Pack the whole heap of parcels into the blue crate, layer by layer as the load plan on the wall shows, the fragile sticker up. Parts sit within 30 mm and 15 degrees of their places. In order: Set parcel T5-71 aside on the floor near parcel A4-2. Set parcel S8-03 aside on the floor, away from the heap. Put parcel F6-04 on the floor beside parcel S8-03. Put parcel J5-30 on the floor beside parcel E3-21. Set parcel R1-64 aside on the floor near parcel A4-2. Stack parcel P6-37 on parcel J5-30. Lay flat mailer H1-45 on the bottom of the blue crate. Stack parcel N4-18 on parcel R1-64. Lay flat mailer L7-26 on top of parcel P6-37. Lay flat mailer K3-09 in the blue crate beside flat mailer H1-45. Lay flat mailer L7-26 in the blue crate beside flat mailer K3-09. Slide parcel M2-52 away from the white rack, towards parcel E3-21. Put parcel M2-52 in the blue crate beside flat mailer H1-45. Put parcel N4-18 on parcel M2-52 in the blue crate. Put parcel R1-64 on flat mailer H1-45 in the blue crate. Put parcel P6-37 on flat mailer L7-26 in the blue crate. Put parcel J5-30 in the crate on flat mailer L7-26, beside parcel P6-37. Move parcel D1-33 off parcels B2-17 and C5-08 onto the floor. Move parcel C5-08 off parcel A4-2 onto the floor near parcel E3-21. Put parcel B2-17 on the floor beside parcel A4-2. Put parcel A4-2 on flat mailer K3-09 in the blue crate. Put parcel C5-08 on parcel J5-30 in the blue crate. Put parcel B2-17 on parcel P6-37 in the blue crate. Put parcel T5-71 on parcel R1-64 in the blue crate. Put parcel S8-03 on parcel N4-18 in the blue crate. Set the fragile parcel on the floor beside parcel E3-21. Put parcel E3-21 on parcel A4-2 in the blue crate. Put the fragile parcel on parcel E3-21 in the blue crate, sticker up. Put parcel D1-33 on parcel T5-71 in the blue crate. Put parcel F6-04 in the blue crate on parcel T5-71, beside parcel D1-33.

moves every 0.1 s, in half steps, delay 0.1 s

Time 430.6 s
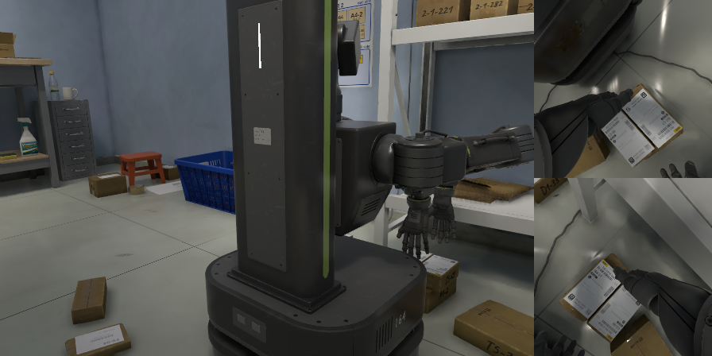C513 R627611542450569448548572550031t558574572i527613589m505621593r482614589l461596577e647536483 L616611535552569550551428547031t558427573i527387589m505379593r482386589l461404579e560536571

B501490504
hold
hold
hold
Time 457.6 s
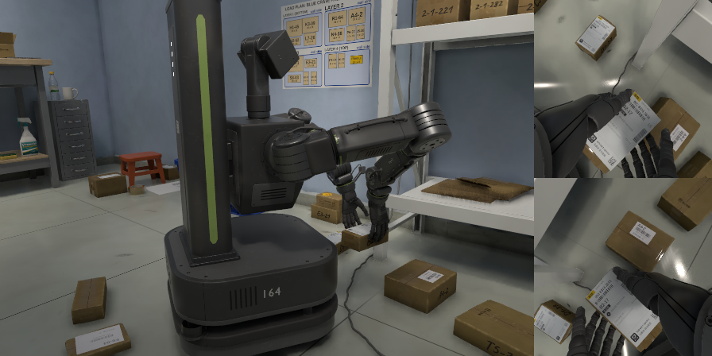C513 R581609566466557575546580461022t558574573i527605595m504613600r483606595l462589582e592523480 L580609567557556440519420443023t557426573i526394594m505387599r483393595l462411582e528532634

R452586527m500496503l500499501e505602528 L462586513497506497500m500505503r501507504l501502502e470574518
R472606516m500496503r501494504e503624509 L482606504e491588503
R484612510i500498502 L493612498
R489598506l500498502 L498598494m500505504
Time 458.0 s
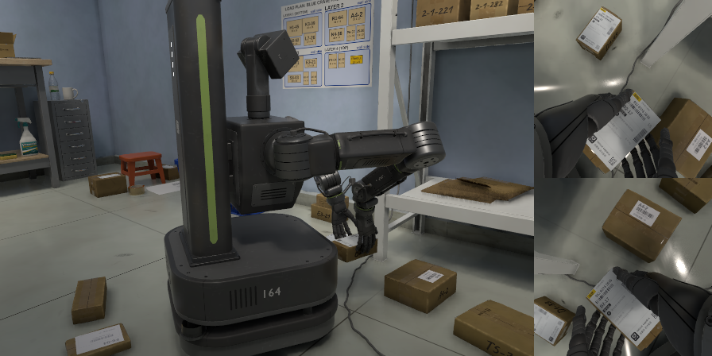C513 R574622569467557576545580460024t558574573i526606594m505614599r483607594l462590582e592535486 L574622570555556438517420443022t557426573i526395594m505387599r483394595l462411583e522540638

R493576504m500494503e493580498 L500574494497500499500
R494546506r501492505l500497502e494556496 L502546493m500506504
Ri500496502m500494503e496536495
Rm500494504 Lm500506503
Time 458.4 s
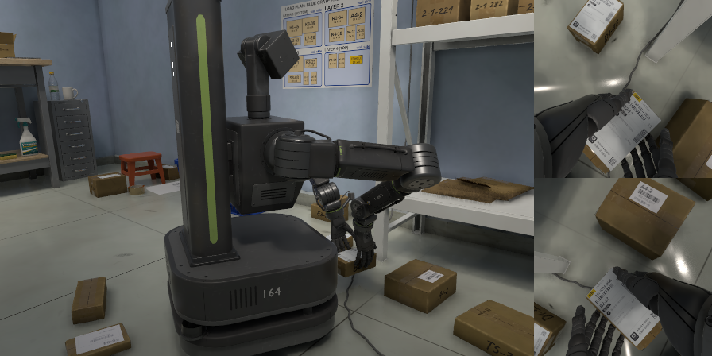C513 R574633569467556576544580460023t558574573i526606594m505613599r483607595l462590583e592548486 L573634570554556438517420442022t557426573i526395595m505387600r483394595l462411583e523550637

R496502506r501492504l501497501
hold
Rm500494503r501492504 Lr501507504l501501501
R494500508 L504500494
R494514508 L504514494i500503501
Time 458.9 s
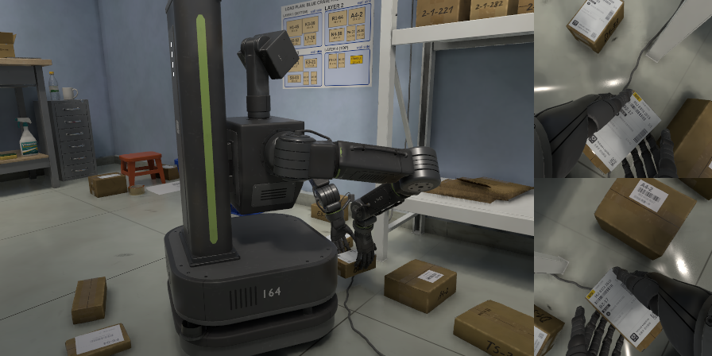C513 R574634569468557576545580459022t558574573i527605595m505613600r483606595l463589583e592549486 L573634570554557438518420442022t557426573i526395595m505387600r483394595l462411583e523551636

R495536510 L503536497r500507504
R495548510i499498501l500499501e487558500 L503548497e489548493
R495550510e486562496 L505550496e489550493
R494544508e487554498 L505544496i499503502
